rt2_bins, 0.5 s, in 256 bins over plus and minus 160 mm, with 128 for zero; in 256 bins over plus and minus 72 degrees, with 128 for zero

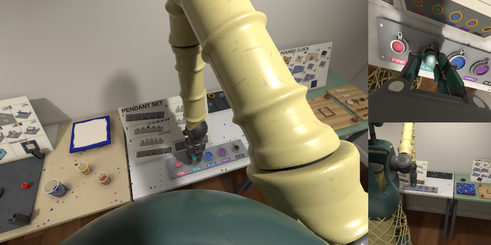R 489 -179 880, -1 -1 -100, 2 -100 1, 33. Base. Head -16 51. Camera 123 -22 1638, 60 -17 -78, -28 -96 0

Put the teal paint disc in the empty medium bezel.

0 128 128 116 128 129 128 194 128 128 128 128 128
